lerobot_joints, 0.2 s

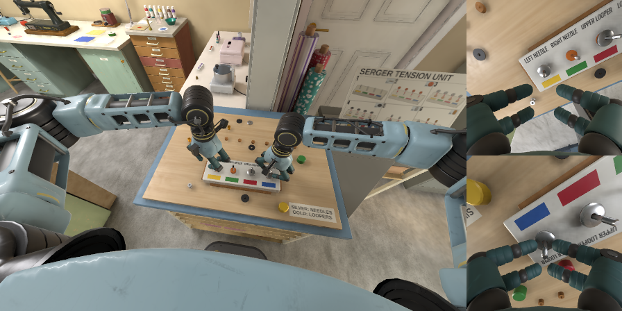R joints 89 34 -105 109 85 -76 16, 414 -91 46, -1 0 -100, 50 87 -1, 17, tips 19 -16 109, 19 17 109, -19 12 107, -19 -11 107. L joints 85 46 -89 122 -94 90 -44, 383 127 117, 0 0 -100, -50 -86 0, 28, tips 19 22 109, 19 -22 109, -19 -22 109, -19 22 109. Torso joints 718. Base. Head 9 56. Camera 124 11 556, 55 8 -83, 15 -99 0
{"right_j1.pos": 89.5, "right_j2.pos": 34.2, "right_j3.pos": -105.2, "right_j4.pos": 108.9, "right_j5.pos": 84.6, "right_j6.pos": -75.8, "right_j7.pos": 15.6, "right_grip.pos": 15, "right_thumb_x.pos": 18.6, "right_thumb_y.pos": -15.9, "right_thumb_z.pos": 109.4, "right_index_x.pos": 18.6, "right_index_y.pos": 17.4, "right_index_z.pos": 109.5, "right_middle_x.pos": -18.6, "right_middle_y.pos": 11.8, "right_middle_z.pos": 107.0, "right_ring_x.pos": -18.6, "right_ring_y.pos": -11.2, "right_ring_z.pos": 107.2, "left_j1.pos": 85.4, "left_j2.pos": 46.3, "left_j3.pos": -88.6, "left_j4.pos": 122.5, "left_j5.pos": -93.9, "left_j6.pos": 90.3, "left_j7.pos": -44.0, "left_grip.pos": 25, "left_thumb_x.pos": 18.6, "left_thumb_y.pos": 22.3, "left_thumb_z.pos": 109.3, "left_index_x.pos": 18.6, "left_index_y.pos": -22.0, "left_index_z.pos": 109.2, "left_middle_x.pos": -18.6, "left_middle_y.pos": -21.6, "left_middle_z.pos": 108.9, "left_ring_x.pos": -18.6, "left_ring_y.pos": 21.6, "left_ring_z.pos": 108.9, "t1.pos": 717.9, "forward.pos": 0.0, "left.pos": 0.0, "turn_left.pos": 0.0, "pan.pos": 8.6, "tilt.pos": 55.8}

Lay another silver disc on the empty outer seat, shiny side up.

{"right_j1.pos": 89.7, "right_j2.pos": 34.2, "right_j3.pos": -105.0, "right_j4.pos": 109.1, "right_j5.pos": 84.9, "right_j6.pos": -76.0, "right_j7.pos": 15.6, "right_grip.pos": 23, "right_thumb_x.pos": 18.6, "right_thumb_y.pos": -20.9, "right_thumb_z.pos": 109.4, "right_index_x.pos": 18.6, "right_index_y.pos": 22.4, "right_index_z.pos": 109.4, "right_middle_x.pos": -18.6, "right_middle_y.pos": 16.8, "right_middle_z.pos": 107.0, "right_ring_x.pos": -18.6, "right_ring_y.pos": -16.2, "right_ring_z.pos": 107.2, "left_j1.pos": 85.4, "left_j2.pos": 46.3, "left_j3.pos": -88.6, "left_j4.pos": 122.5, "left_j5.pos": -93.9, "left_j6.pos": 90.3, "left_j7.pos": -44.0, "left_grip.pos": 26, "left_thumb_x.pos": 18.6, "left_thumb_y.pos": 22.4, "left_thumb_z.pos": 109.3, "left_index_x.pos": 18.6, "left_index_y.pos": -22.1, "left_index_z.pos": 109.1, "left_middle_x.pos": -18.6, "left_middle_y.pos": -21.1, "left_middle_z.pos": 109.1, "left_ring_x.pos": -18.6, "left_ring_y.pos": 21.3, "left_ring_z.pos": 109.5, "t1.pos": 717.9, "forward.pos": 0.1, "left.pos": 0.0, "turn_left.pos": 0.0, "pan.pos": 8.6, "tilt.pos": 55.8}
